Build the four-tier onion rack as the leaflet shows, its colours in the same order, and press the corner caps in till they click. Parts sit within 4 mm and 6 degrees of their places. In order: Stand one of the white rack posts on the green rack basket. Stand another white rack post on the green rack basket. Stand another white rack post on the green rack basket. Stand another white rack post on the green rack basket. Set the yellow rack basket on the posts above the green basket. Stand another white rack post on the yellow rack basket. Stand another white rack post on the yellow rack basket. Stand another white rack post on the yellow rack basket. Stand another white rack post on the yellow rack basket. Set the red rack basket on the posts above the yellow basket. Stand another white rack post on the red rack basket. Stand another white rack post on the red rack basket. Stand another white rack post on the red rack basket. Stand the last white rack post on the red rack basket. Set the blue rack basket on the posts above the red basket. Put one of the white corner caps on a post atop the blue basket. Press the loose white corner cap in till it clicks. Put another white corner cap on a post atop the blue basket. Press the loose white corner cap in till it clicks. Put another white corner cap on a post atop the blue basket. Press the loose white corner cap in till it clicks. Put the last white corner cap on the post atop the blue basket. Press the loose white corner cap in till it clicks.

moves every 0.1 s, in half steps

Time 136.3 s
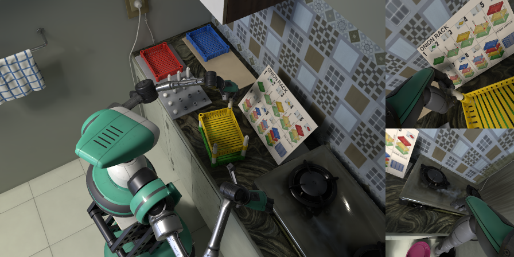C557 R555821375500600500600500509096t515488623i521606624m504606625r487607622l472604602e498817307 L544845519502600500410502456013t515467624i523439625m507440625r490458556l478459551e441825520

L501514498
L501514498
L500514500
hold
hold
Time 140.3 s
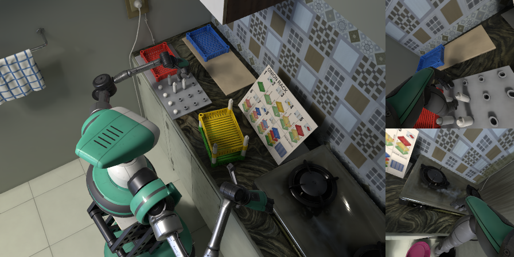C557 R555821375500600500600500509096t515488623i521606624m504606625r487607622l472604602e498818307 L484863578500600500434500425031t515476624i524430626m507430625r490459566l478461560e388829532

L498514499
L498530499t500498501i500502500m500502500
L500546500t500497500i500503500
L500550500t500499500m500502500
L500544500t500495500i500506500m500505500
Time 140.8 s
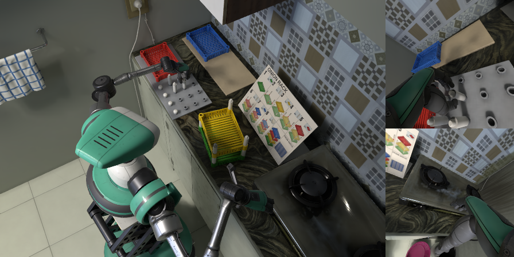C557 R555821375500600500600500509096t515488623i521606624m504606625r487607622l472604602e498818307 L484871578500600500434500425027t515474624i524432626m507432625r490459566l478461560e387831532

L500534500i500506500m500505500
L500518500i500506500m500505500
Lt500496500i500505500m500505500
Lt499496500m500505500
Lt500499500i500502500m500501500
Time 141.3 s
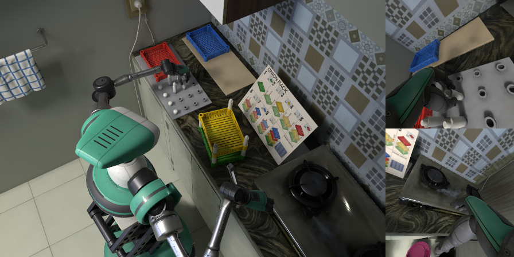C557 R555821375500600500600500509096t515488623i521606624m504606625r487607622l472604602e498818307 L484876578500600500434500425016t515470625i524439626m507439626r490459566l478461560e387832531

Lt500493498i499504499m500502499r500500499l501500499
L500496500t501487495i499507497m499505497r500500497l500500497
L500478500t502482494i498509497m499508496l501500497
L501454496t502484495r500500497
L505432479500502500500t501489497i499507498m500506498r500500497l501499498
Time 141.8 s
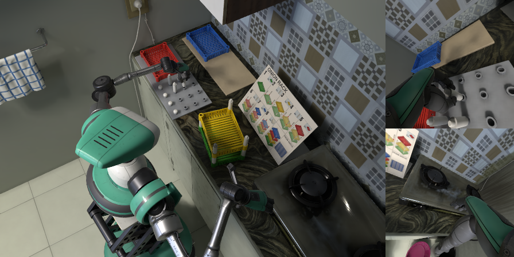C557 R555821375500600500600500509096t515488623i521606624m504606625r487607622l472604602e498818307 L484872578500600500434500425013t515468624i523440626m506439625r490459563l479461557e387831532

L513422458500506500500l500500498
L521430432500510500500r500500497l500500498
L528446412500514500500t502488497r500500497l500500498e512488504
L532458403500516500500l500499498e515492503
L531462400500516500500t502486496i498508497m500507497r500499497l500499498e522494503
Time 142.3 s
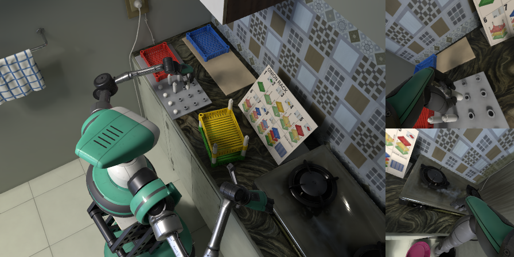C557 R555821375500600500600500509096t515488623i521606624m504606625r487607622l472604602e498817307 L491854557501600501426501432013t515468624i524441626m506440625r490459559l479460553e389828533

L531462400499516502500t502484495l500499498
L531462400499516502500t502483495i498509497m500508497
L531460400499516502500r499499499l500499499
L530460401500516500500r499499499l500499499
L530460401498516499500
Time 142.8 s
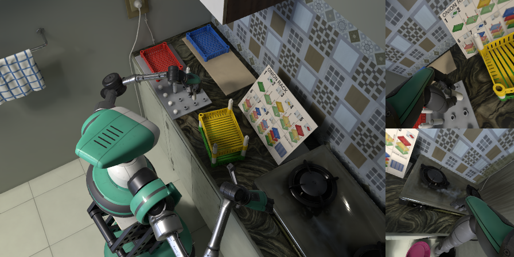C557 R555821375500600500600500509096t515488623i521606624m504606625r487607622l472604602e498817307 L499844531500600501417501444013t515468624i524441626m507439625r490458557l478458551e400828533

L530462401498516499500
L531464404499516502500
L528472412499514502500
L520492436500510500500
L511512464e515502496
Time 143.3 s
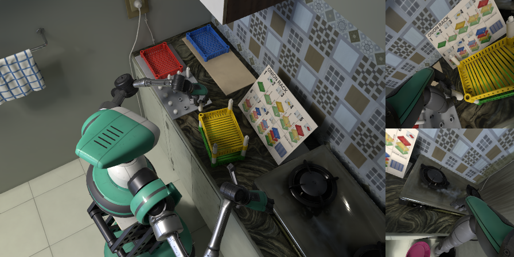C557 R555821375500600500600500509096t515488623i521606624m504606625r487607622l472604602e498817307 L506839510500600501411500454013t515468624i524441626m507439625r490458556l478458551e415828531

L503514485e503500500
L501506496
hold
hold
L502510501
L503520500
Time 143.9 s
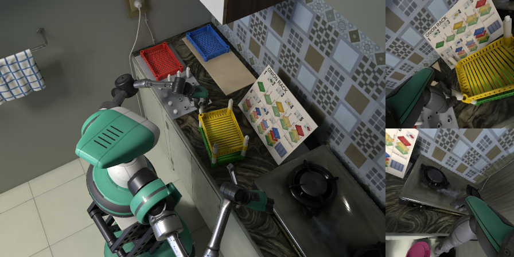C557 R555821375500600500600500509096t515488623i521606624m504606625r487607622l472604602e498817307 L507841509500600500411500454013t515468624i524441626m507439625r490458556l478458551e415828531

L501522498501500498500
L500518500
L500516500
L500516500
L500514500
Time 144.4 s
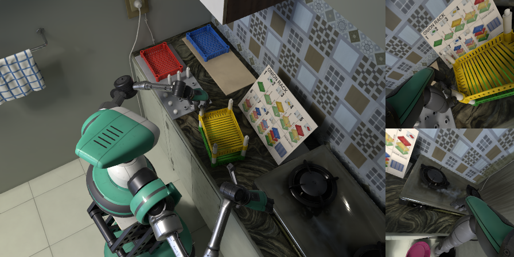C557 R555821375500600500600500509096t515488623i521606624m504606625r487607622l472604602e498817307 L507846509501600501411501454013t515468624i524441626m507439625r490458556l478458551e414831531

L500514500
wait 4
Lt501492498i499505499m499504498
Lt500499500i500500501m500501500
Lt500501500i500499500m500499500
Lt500501500i500498499m500498500
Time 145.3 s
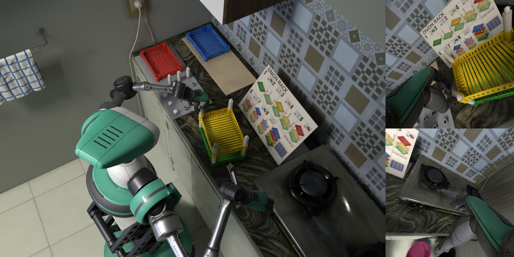C557 R555821375500600500600500509096t515488623i521606624m504606625r487607622l472604602e498818307 L507847509501600501411501454015t515470625i524440626m507439626r490458556l478458551e413831531

Lt500502500i500498499m500497500
Lt500502500i500497500m500497500
Lt500503500i500497500m500497500
Lt500502500i500496500r500501502l500501502
Lt500501500r500501504
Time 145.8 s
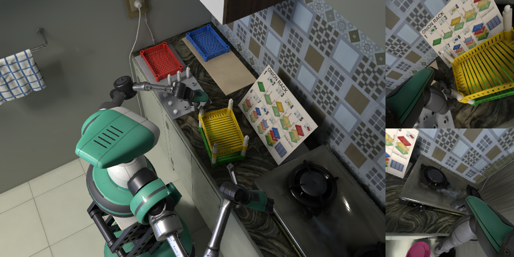C557 R555821375500600500600500509096t515488623i521606624m504606625r487607622l472604602e498818307 L507848509501600501411501454022t515472625i524436625m507435626r490458556l478458551e413831531

Lt500499500l501502506
L500488500t500503500i500496500m500496500r500501506l500501503
L500466500l501503504
L494442508r500501505l501501503
L483424525r500500502
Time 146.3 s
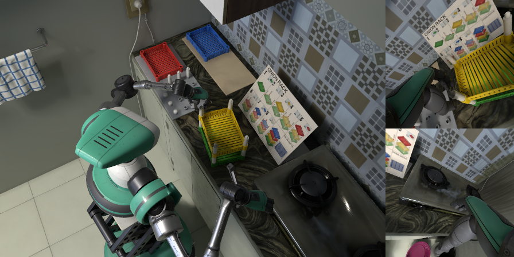C557 R555821375500600500600500509096t515488623i521606624m504606625r487607622l472604602e498818307 L507843509501600501411501454029t515475625i524431625m507431626r490460564l478461557e415829531

L467436547r500500502
L450472575l500500501
L438506591l500500501e408494513
L436524594e399494508
L437530593
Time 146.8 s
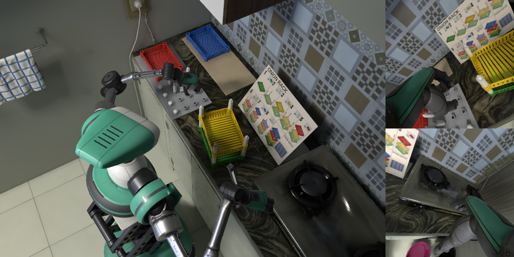C557 R555821375500600500600500509096t515488623i521606624m504606625r487607622l472604602e498818307 L494836528501600501411501454030t515476625i524430625m507431626r490460566l479461559e398825534

L438534591
L440534590
L441534591
L440534592499500502500
L438534591
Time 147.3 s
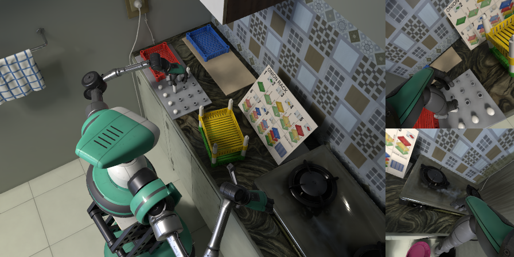C557 R555821375500600500600500509096t515488623i521606624m504606625r487607622l472604602e498818307 L477845552500600500411501454030t515476625i524430625m507431626r490460566l479461559e375822530

L438534591
L438534591
L438534591
L440534592
L441534591
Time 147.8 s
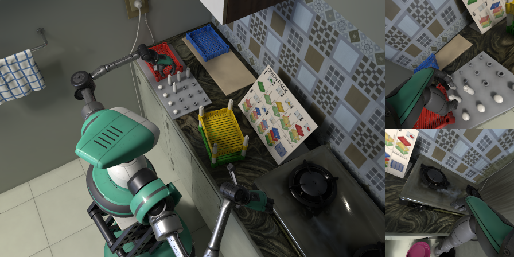C557 R555821375500600500600500509096t515488623i521606624m504606625r487607622l472604602e498818307 L461854575500600500411500454030t515476625i524430625m507431626r490460566l479461559e365817527

L440534590
L438534591
L438534591
L441534591
L441534591e532522513
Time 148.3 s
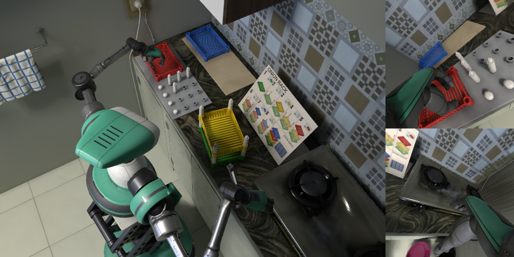C557 R555821375500600500600500509096t515488623i521606624m504606625r487607622l472604602e498818307 L444863599500600500411500453030t515476625i524430625m507431626r490460566l479461559e367819527

L442532589
L443530587
L453534570
L470536543
L486528520
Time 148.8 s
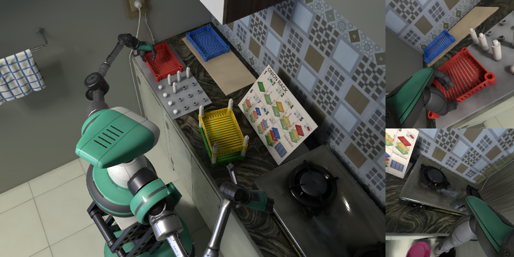C557 R555821375500600500600500509096t515488623i521606624m504606625r487607622l472604602e498818307 L432871618500600500411500453030t515476625i524430625m507431626r490460566l479461559e380826531

L495512507
L499502502500500500500
L500498500
hold
hold
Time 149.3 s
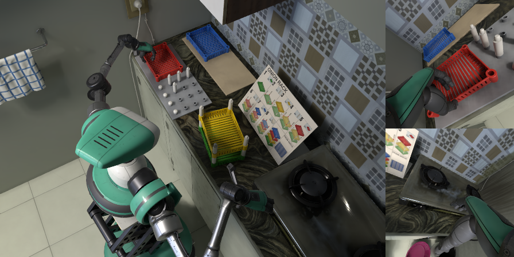C557 R555821375500600500600500509096t515488623i521606624m504606625r487607622l472604602e498818307 L431874619500600500411500454030t515476625i524430625m507431626r490460566l479461559e381826532

Le506512499
Le511520498
Le514524498
Le514524498
Le517526497
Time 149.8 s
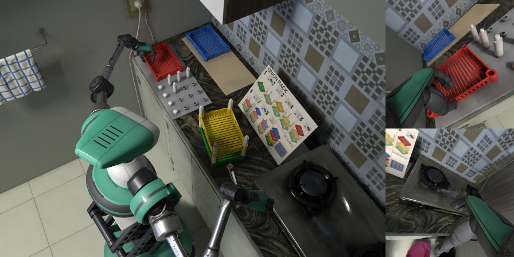C557 R555821375500600500600500509096t515488623i521606624m504606625r487607622l472604602e498817307 L431874619500600500411500453030t515476625i524430625m507431626r490460566l479461559e384831531

Le520524497
Le522522496
Le524522497
L500500500e527522497
Le529520496
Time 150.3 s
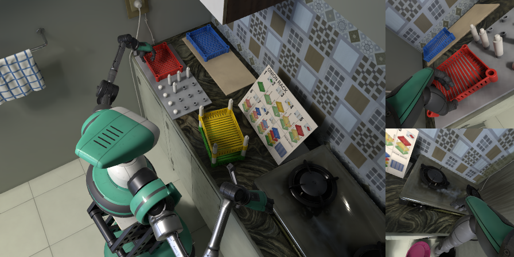C557 R555821375500600500600500509096t515488623i521606624m504606625r487607622l472604602e498818307 L430874619500600500411500453030t515476625i524430625m507431626r490460566l479461559e390837530

Le532516496
Le534512497
Le529510496
hold
hold
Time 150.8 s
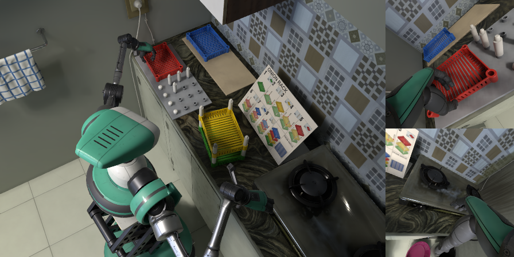C557 R555821375500600500600500509096t515488623i521606624m504606625r487607622l472604602e498818307 L431874619500600500411500453030t515476625i524430625m507431626r490460566l479461559e397840530

hold
L497516500t500497499i499502499m500502499
L496532499t501491498i499504499m500504498r500500498l500500499
L496546499499500502500t500497500i500501500m500502500r500499500l501500500
L497548500t501492499i500503500m500503500r500499498l500500499
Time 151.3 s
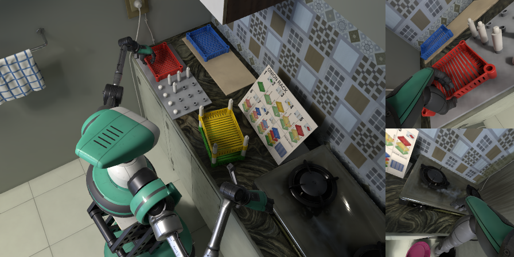C557 R555821375500600500600500509096t515488623i521606624m504606625r487607622l472604602e498818307 L430881619500600500411499453022t515470624i524433625m507433625r490460565l479461559e397841529

L500544500t500501501i500502501m500502501r500500501l500500501
L500534500t500496499i500502499m500502499
L500518500t501488497i499506499m499506498r500500498l500499498
Lt500499500i500501500m500501500r500500501l501500500
Lt500493498i500504499m500504499r500500499l501500499
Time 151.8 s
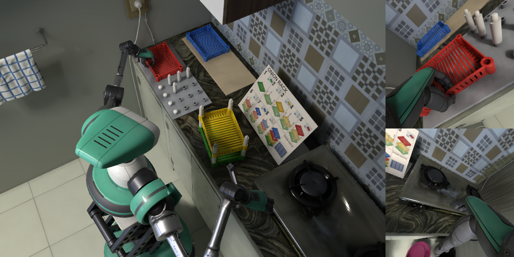C557 R555821375500600500600500509096t515488623i521606624m504606625r487607622l472604602e498818307 L430887619499600500411499453010t516463623i523437625m506438624r490460565l479461558e397843529

Lt500493498i500505499m500504499r500500497l500500498
Lt501485494i499509497m499508497r500500497l501500497
Lt502485494i499508498m499508497r500500497
Lt502487495i499508498m500507498r500500497l501499498
Ll500500498
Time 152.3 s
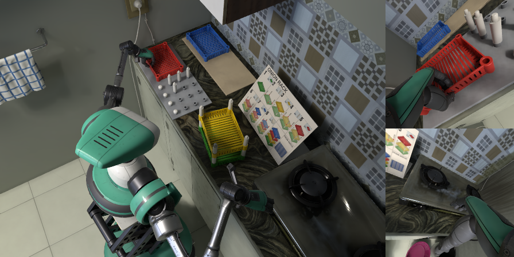C557 R555821375500600500600500509096t515488623i521606624m504606625r487607622l472604602e498818307 L430887619499600500411499453000t516457621i523443624m506443623r490460561l479460555e397843529

Lt501486494i499508497m500508497r500500497l500500498
Lt501485494i499509497m499508497r500499497l500500498
Lm499509497l500499498
Li498509497r500499498l500499498
L500500500501500498500t502478489i497512495m500512494r500499499l500499499
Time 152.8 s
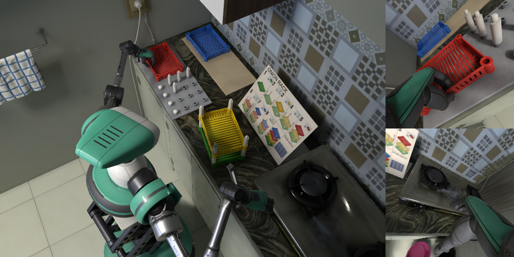C557 R555821375500600500600500509096t515488623i521606624m504606625r487607622l472604602e498818307 L430886619500600500411500453000t516457622i523443624m506444624r490459557l479460552e397843529

L498498499506500487500t506463476i496521490m499519489r499499499
L497494498512500476500t508457467i496525487m498523485l500499500
L494490498515500472500t508456466i496526486m498524484r499499499l500499499
L492482497516500470500i496527485m498525484r500499499
L494460498513500475500
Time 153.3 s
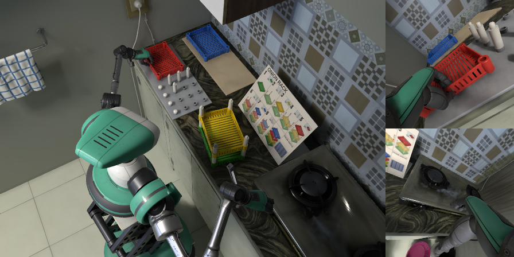C557 R555821375500600500600500509096t515488623i521606624m504606625r487607622l472604602e498818307 L430884619521597512414524455000t516454621i523443625m506443624r490458556l478458551e393852524

L496434499507500483500t508459468i495528485
L498414499505500489500i495529484m498526482
L500410497504500491500
L498424499503500492500t507460470m498527482
L498446499
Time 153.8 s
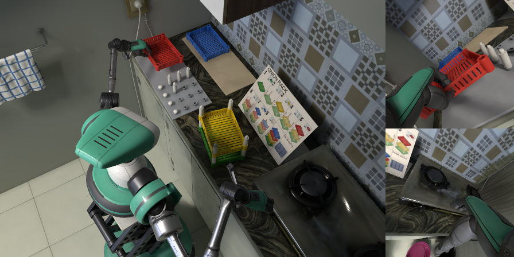C557 R555821375500600500600500509096t515488623i521606624m504606625r487607622l472604602e498818307 L430864619529594516416533456000t517454620i523442625m507443625r490457556l478458551e391850524

L500472500501500498500
hold
hold
hold
L503478492501500498500
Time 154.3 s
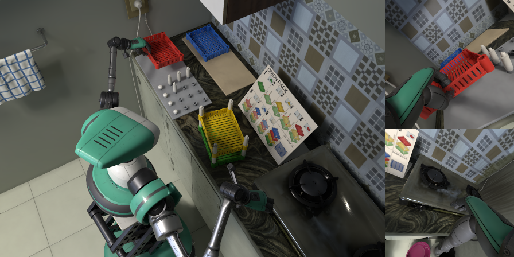C557 R555821375500600500600500509096t515488623i521606624m504606625r487607622l472604602e498818307 L430862619529594516416533456000t517454620i523442625m506443625r490457556l478458551e391849525

L508460481502502497500
L524456456502504497500t506461470m498527481
L539462430500504497500e511542474
L548464414500504497500e516550467
L552466409500506497500
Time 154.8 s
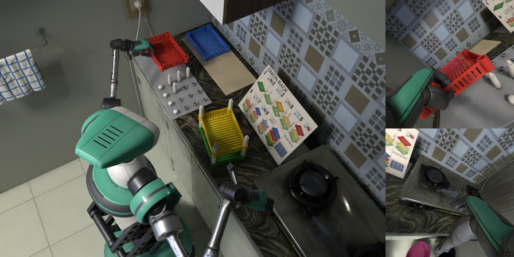C557 R555821375500600500600500509096t515488623i521606624m504606625r487607622l472604602e498817307 L439851604531594516416535459000t516454620i523442625m506443625r490457556l478458551e392857520

L553468408500506497500
L552466409501506496500
L550466408501506496500t506461471i495530483
L551468406500506497500
L553468408500506497500
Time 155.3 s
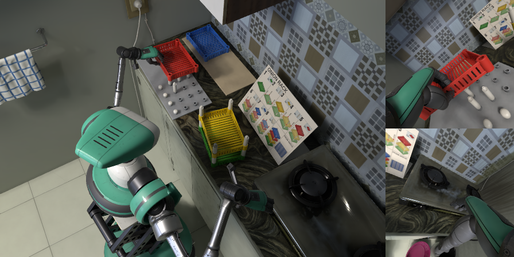C557 R555821375500600500600500509096t515488623i521606624m504606625r487607622l472604602e498817307 L453843580534593515415537464000t516454620i523442625m506443625r490457556l478458551e395866513

L554468409500508497500e524518483
L553466408500508497500e526514484
L553466408500506497500e525512486
L552466409501506496500t506462472i495530483m498527480e524508490
L552468409501506496500e526506491
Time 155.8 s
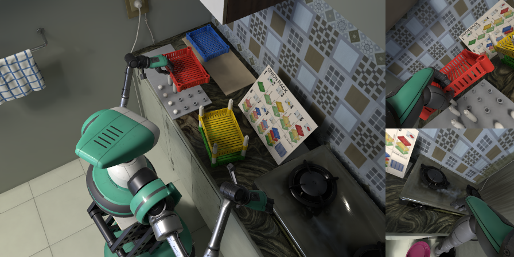C557 R555821375500600500600500509096t515488623i521606624m504606625r487607622l472604602e498817307 L467834556536592514413539469000t516454620i523442625m506443625r490457556l478458551e401869509

L553470408500506497500e529502493
L553472408500506497500e529500493
L551478406500506497500e529502493
L552484405501506496500e531504490
L554490406502506497500e531504487
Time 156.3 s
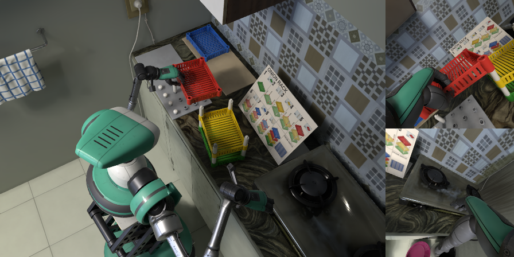C557 R555821375500600500600500509096t515488623i521606624m504606625r487607622l472604602e498818307 L482829531539591512413541473000t517454620i523442625m506443625r490457556l478458551e409870507

L554494406501506496500
L552496405501506496500
L552498405500506497500t505462473m497528480
L554498406500506497500
L554500406501506496500
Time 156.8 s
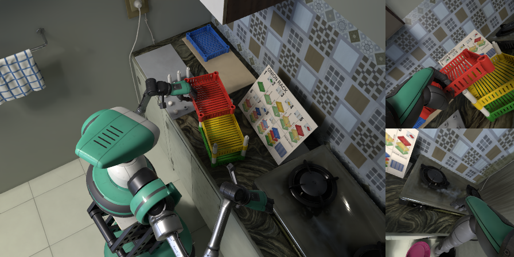C557 R555821375500600500600500509096t515488623i521606624m504606625r487607622l472604602e498817307 L497829507541591511412542478000t516454620i523443625m507443625r490457556l478458551e418870504

L552500405502506497500e548498477
L552498405501506496500
L552498409500506497500
L546500417500506497500e532480500
L531514441e508488510
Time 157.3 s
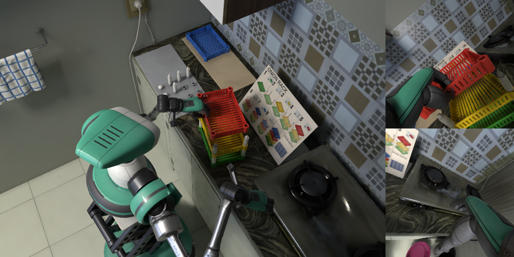C557 R555821375500600500600500509096t515488623i521606624m504606625r487607622l472604602e498817307 L510829483542590510412543482000t516454621i523443625m507444625r490457556l478458551e430867500

L515524472
L504520491t505462474m497528479
hold
hold
L499498502501500498500
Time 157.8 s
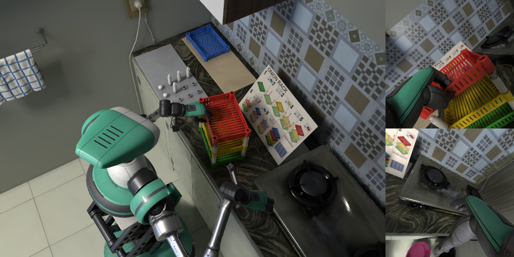C557 R555821375500600500600500509096t515488623i521606624m504606625r487607622l472604602e498818307 L512833481543590509412544482000t516454621i523443625m506444625r490457556l478458551e428868501

L499500502
L500504500
L498508499501500498500
L498510499503498500500
L498510499
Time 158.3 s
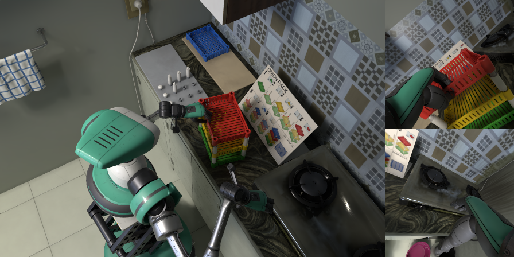C557 R555821375500600500600500509096t515488623i521606624m504606625r487607622l472604602e498818307 L512835481543590511412544482000t516454621i523443625m506444625r490457556l478458551e427869501

L501510498
L500510500
L500510500
L500510500
L500510500
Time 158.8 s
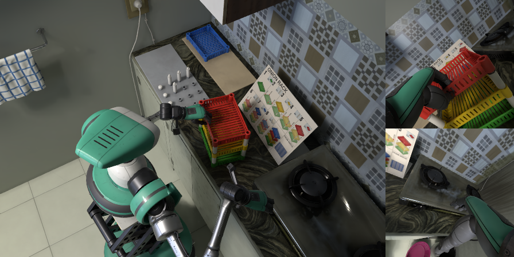C557 R555821375500600500600500509096t515488623i521606624m504606625r487607622l472604602e498818307 L512838481543590511412544482000t516454621i523443625m506444625r490457556l478458551e425870500

L497510500t505463474m497528478
L497510500
L500508500
L500504500
L500504500
